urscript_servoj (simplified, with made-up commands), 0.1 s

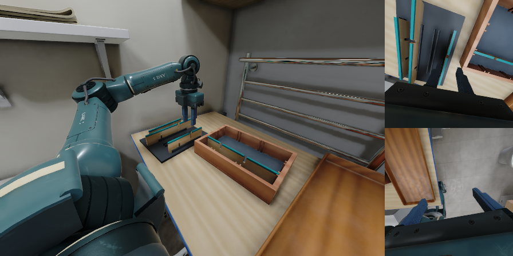R joints -7 136 37 87 -42 111 -155, 349 -331 324, 0 0 -100, 0 -100 0, 110. L joints 137 73 -119 96 -76 105 25, 406 436 129, 0 0 -100, 7 -100 0, 36. Torso joints 268. Base. Head 48 29. Camera 90 68 363, 59 65 -48, 74 -67 0
right: servoj([-0.1212, 2.3745, 0.6454, 1.5185, -0.7288, 1.9335, -2.7034])
right: rq_move(0)
left: servoj([2.3854, 1.2772, -2.0706, 1.6670, -1.3253, 1.8354, 0.4372])
left: rq_move(172)
set_torso([0.268])
set_base([0.000, 0.000, 0.0000])
set_head([0.8362, 0.5058])

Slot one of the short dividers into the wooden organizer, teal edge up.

left: servoj([2.3881, 1.2961, -2.0659, 1.6584, -1.3380, 1.8535, 0.3561])
set_base([0.000, 0.000, -0.0001])
